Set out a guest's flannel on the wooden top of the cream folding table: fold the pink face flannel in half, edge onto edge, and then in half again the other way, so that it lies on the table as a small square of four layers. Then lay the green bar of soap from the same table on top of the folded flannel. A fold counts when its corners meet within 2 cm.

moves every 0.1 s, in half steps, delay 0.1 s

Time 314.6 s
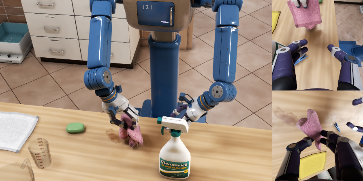C541 R483747490539592498591461486011t500486645i512515647m488513646e465659570 L523752497431571513519500598054t500536645i512465647m488465647e572653552

R508502517499504480500
R508500517499502480500
R506502518499502480500
R506504518499502480500
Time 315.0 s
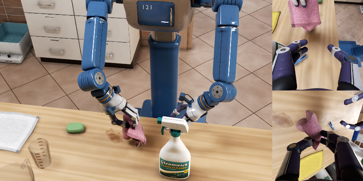C541 R485746490551586495585449485008t500488645i512514647m488512646e462659570 L523752497431571513519500598054t500536645i512465647m488465647e572653552

R507504515499502480500
R507504515499502480500
R506502513497502480500
R505504516497500480500
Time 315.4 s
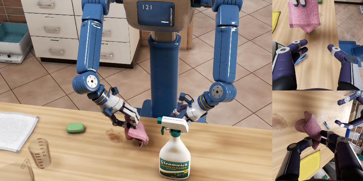C541 R486746489562578492577438485007t500489644i512514647m488512646e458660570 L523752497431571513519500598054t500536645i512465647m488465647e572652552

R507504515499500480500
R507504515499500480500
R506504513498500481500
R505506516499500480500
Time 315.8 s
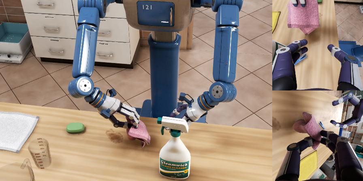C541 R487746489572569490568428487007t500489644i512514647m488512646e455662569 L523752497431571513519500598054t500536645i512465647m488465647e572652552

R505506516499500480500
R505506516498500481500
R505506516499500483500
hold
